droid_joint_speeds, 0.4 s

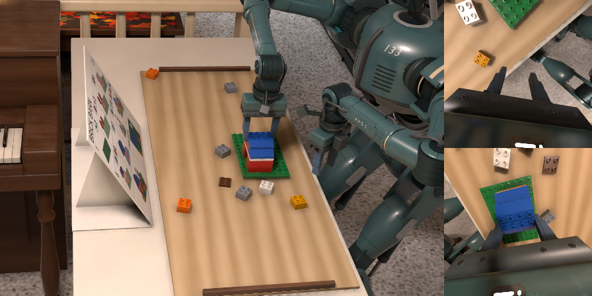R joints 105 12 -106 91 -75 77 0, 445 3 99, 1 0 -100, 97 -26 1, 63. L joints 92 49 -91 130 91 -89 12, 333 157 87, -1 0 -100, -94 -35 1, 48. Torso joints 339. Base. Camera 1249 1351 1189, -37 -72 -59, -91 40 9

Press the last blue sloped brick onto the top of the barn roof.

[-0.02, 0.00, -0.02, 0.01, -0.02, -0.02, 0.03, 0.52, 0.00, 0.00, 0.00, 0.00, 0.00, 0.00, 0.00, 0.57, 0.000, 0.000, 0.000, 0.000]
